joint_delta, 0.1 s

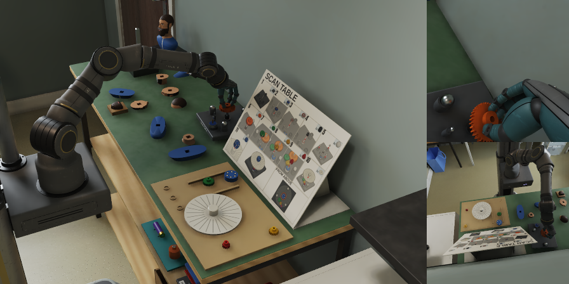R joints -35 54 -51 67 66 46 -43, 660 109 87, 0 0 -100, 95 31 0, 16, tips 12 24 104, 20 52 105, 5 53 105. Torso joints 516. Base. Camera -102 -1350 1037, 36 75 -56, 90 -44 0

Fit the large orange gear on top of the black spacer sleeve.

R453516452517469471633485t501512497i499494498m501494498 B500500500
